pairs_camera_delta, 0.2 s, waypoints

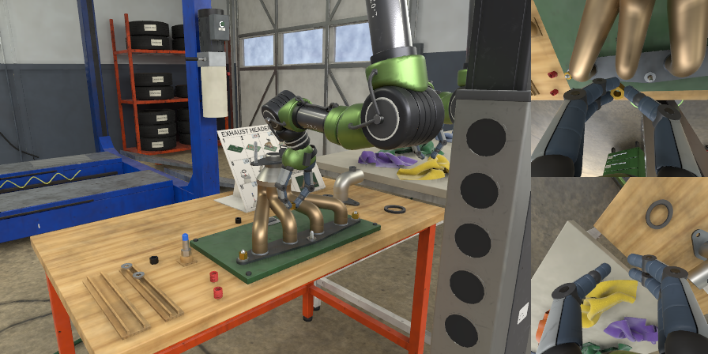R 550 -77 1337, 2 97 26, -100 1 3, 23, tips 0 -21 145, 12 19 146, -12 20 147. L 68 63 1006, -15 97 18, 89 5 46, 8, tips 0 14 145, 12 -8 147, -12 -15 147. Base. Camera 453, -1 -97 -25

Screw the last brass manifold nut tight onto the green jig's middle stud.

R: position x=+0 y=+0 z=+0 rotation rx=-0.1 ry=+0.0 rz=+0.0 thumb thumb_x=+0 thumb_y=+0 thumb_z=-1 index index_x=+0 index_y=+0 index_z=+0 middle middle_x=+0 middle_y=+0 middle_z=+0 | L: position x=+50 y=+27 z=+21 rotation rx=+0.8 ry=+20.0 rz=-0.1 grip=-8 thumb thumb_x=+0 thumb_y=-12 thumb_z=-5 index index_x=+0 index_y=+9 index_z=-4 middle middle_x=+0 middle_y=+13 middle_z=-5 | base forward=+0 left=+0 turn_left=+0.0
